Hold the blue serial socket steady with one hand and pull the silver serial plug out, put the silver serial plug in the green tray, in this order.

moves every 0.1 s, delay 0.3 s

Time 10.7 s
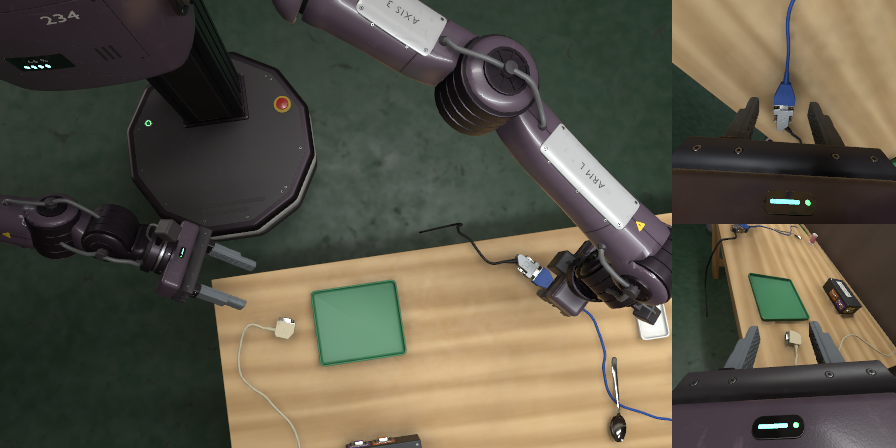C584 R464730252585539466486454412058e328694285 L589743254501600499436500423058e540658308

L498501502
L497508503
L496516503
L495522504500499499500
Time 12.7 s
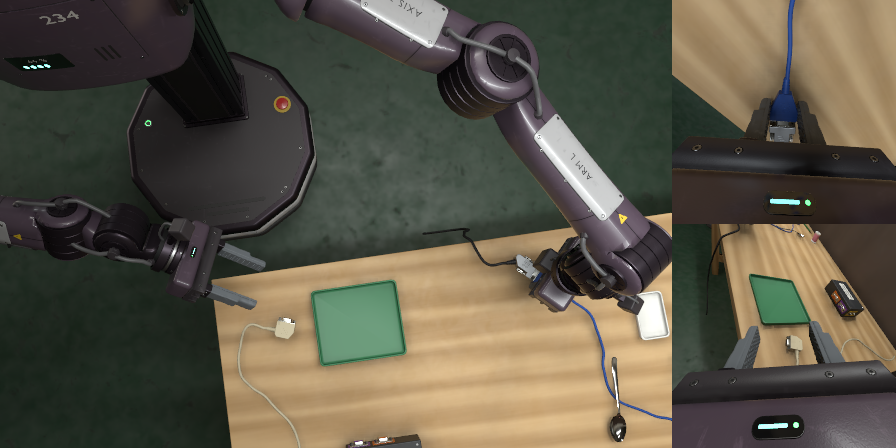C584 R470730252584542466489451413058e336694279 L583748255498600492443492418030e544661322

R527499500497500507500e537484477 L450495493488487508500
R527499502497499507500e538485481 L450496493488487508500
R527498502497499507500e538486485 L450496493488487509500
R527499501497499507500e538491491 L450496493488487509500
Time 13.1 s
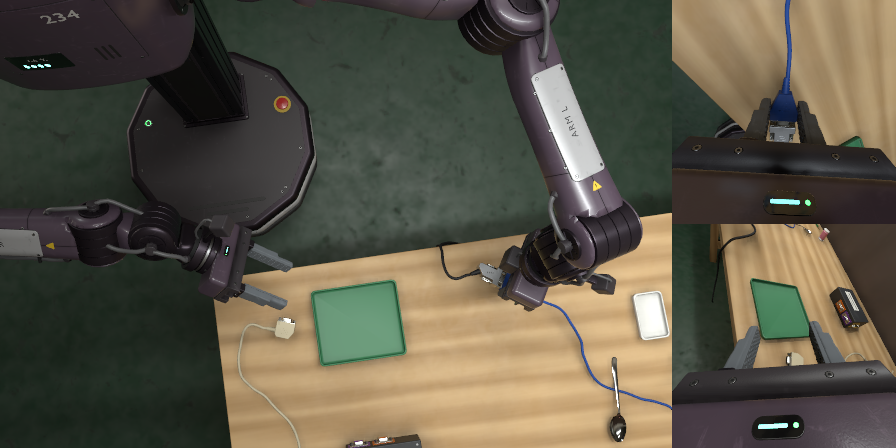C584 R482730252580548464494447416058e351688268 L564744251491596475462474411030e548657339

R527499501497499506500 L450495493489487508500
R526499501497500506500 L450496493489487508500
R527498500497500507500 L451495492488487508500
R524497501498499506500 L459495494490488507500
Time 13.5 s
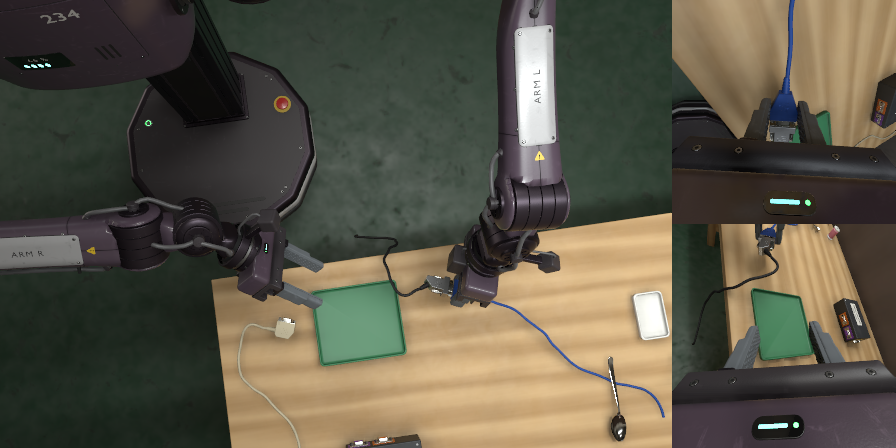C584 R495730252575555463501443418058e366683263 L543743248486589457483455412030e549648347

R517498501498499504500 L469496496492491506500
R509499501499500502500 L481497498495495504500
L491499500498498501500
R499499501500500500500
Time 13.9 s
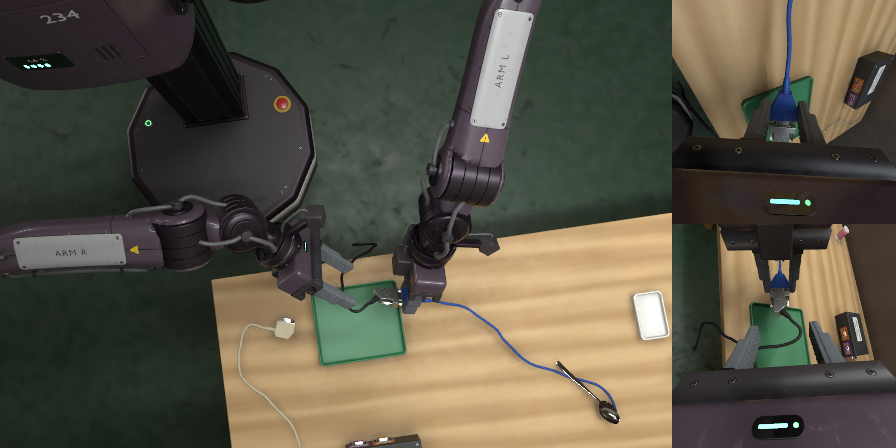C584 R506729252570560461507440420058e380682265 L524741245486580442505442419030e549646349

L499499501
hold
hold
hold
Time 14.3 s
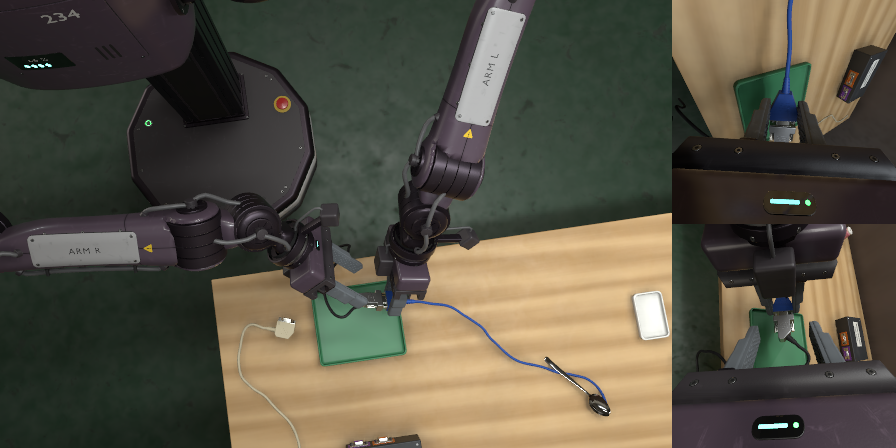C584 R508729252569561461508440421058e381682265 L521741245486578439509440421030e549646349

L499498502
hold
hold
hold
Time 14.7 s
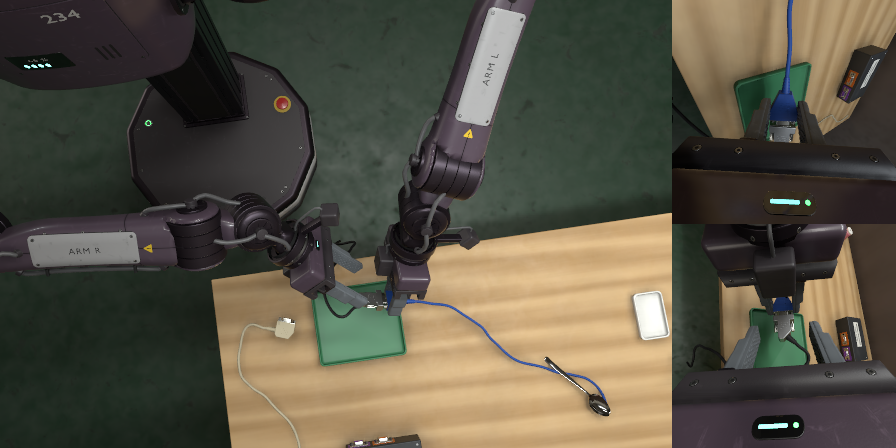C584 R508729252569561461508440421058e381682265 L521741245486578439508440421030e549646349

hold
hold
hold
hold
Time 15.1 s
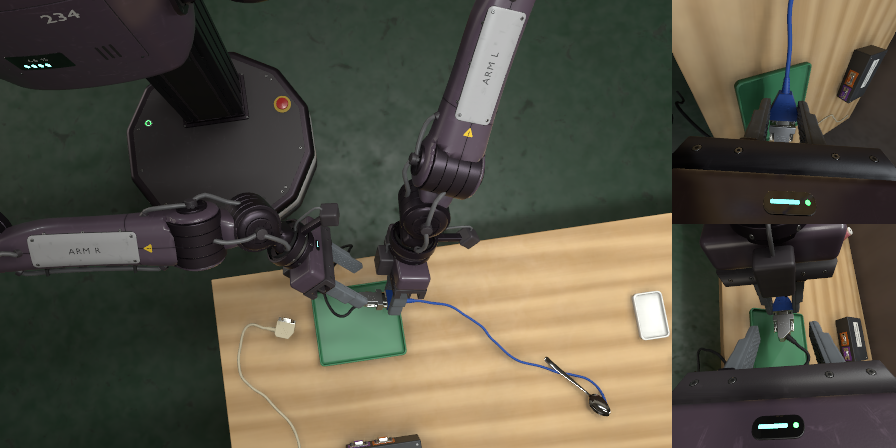C584 R508729252569561461508440421058e381682265 L521741245486578439508440421030e549646349

hold
hold
hold
hold
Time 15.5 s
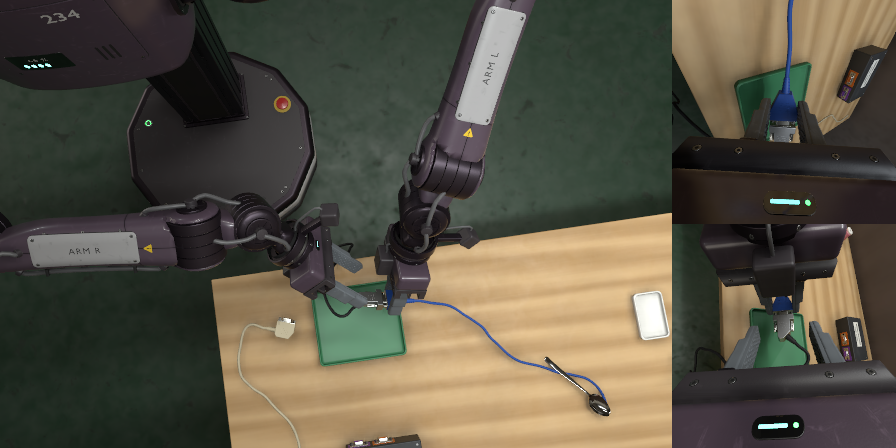C584 R508729252569561461508440421058e381682265 L521741245486578439508440421030e549646349

hold
hold
hold
hold
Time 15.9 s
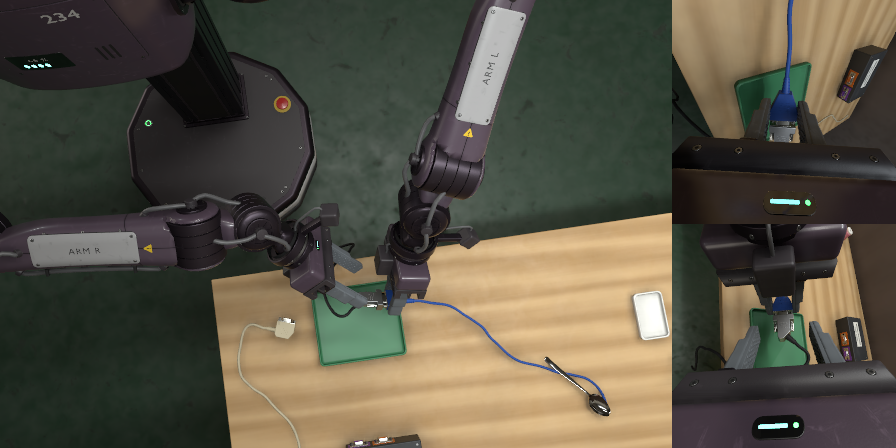C584 R508729252569561461508440421058e381682265 L521741245486578439508440421030e549646349

hold
hold
hold
hold
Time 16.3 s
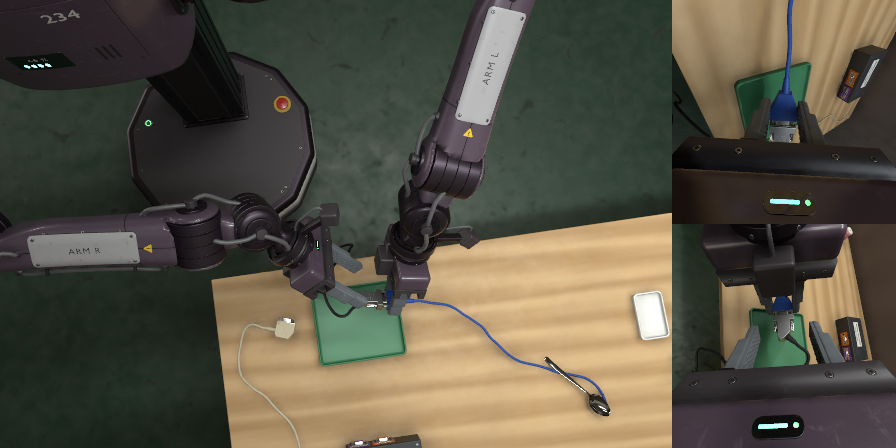C584 R508729252569561461508440421058e381682265 L521741245486578439508440421030e549646349

R504505497
R510511492500501501500
R515515490500501502500
R515517490499501502460
